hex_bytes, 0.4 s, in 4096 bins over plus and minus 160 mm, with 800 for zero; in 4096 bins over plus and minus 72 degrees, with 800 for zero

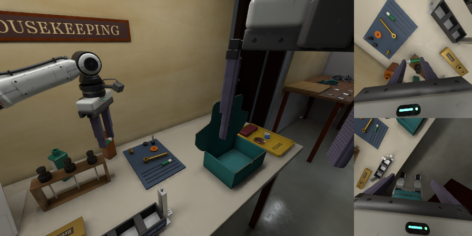R 140 126 177, 0 100 0, 90 0 -43, 128. L -252 312 446, 0 100 1, -2 1 -100, 49. Base. Camera 519, 0 45 89, 100 0 0

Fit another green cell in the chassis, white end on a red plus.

8008008008008008000007938A2719807803744A68800800800
